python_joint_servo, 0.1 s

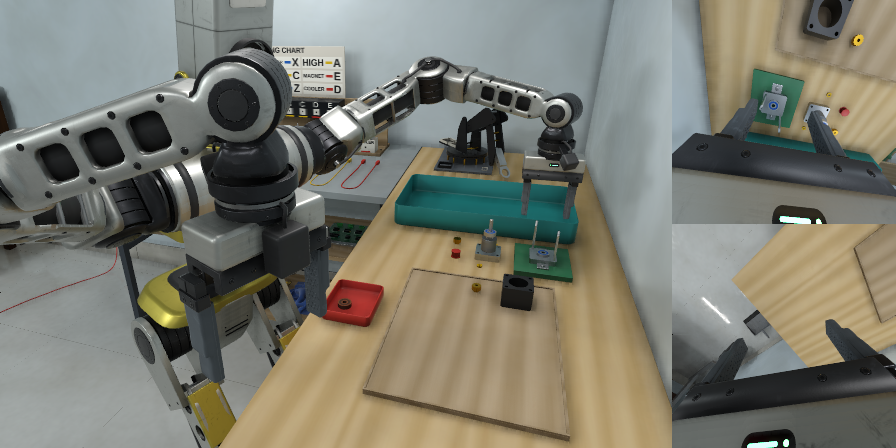R joints 125 44 -100 83 -67 107 -141, 462 -257 1099, 0 0 -100, 0 100 0, 110. L joints -31 117 20 79 115 -81 114, 424 508 956, 0 0 -100, -91 -41 0, 71. Torso joints 337. Base. Camera 758 -473 1369, -63 65 -42, 73 68 -3
right.servo_j([2.174, 0.774, -1.754, 1.441, -1.172, 1.866, -2.455])
right.gripper.move(0.110)
left.servo_j([-0.544, 2.035, 0.345, 1.386, 2.007, -1.412, 1.982])
left.gripper.move(0.071)
torso.move(0.337)
base.move(0.000, 0.000, 0.000)

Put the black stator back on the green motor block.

left.servo_j([-0.546, 2.095, 0.372, 1.502, 2.039, -1.385, 2.122])
